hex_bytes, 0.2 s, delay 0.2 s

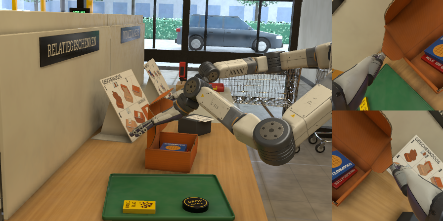R 68 409 1757, -6 100 -1, -100 -6 4, 27, tips 53 105 75, 26 141 100, 4 154 102, -17 142 101, -40 123 85. L 2 410 1354, -5 100 3, 96 6 -29, 26, tips 50 -106 75, 26 -141 101, 4 -153 102, -18 -145 97, -39 -120 89. Base. Camera 538, 1 22 98, 100 -3 0

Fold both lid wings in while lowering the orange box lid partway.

8767D17FB80F80A81FAC581E7FB80580080080080080080080080080080080080087B83D7FC7FB7FE7CFB0C8108027FC800800800800800800800800800800800800800800800
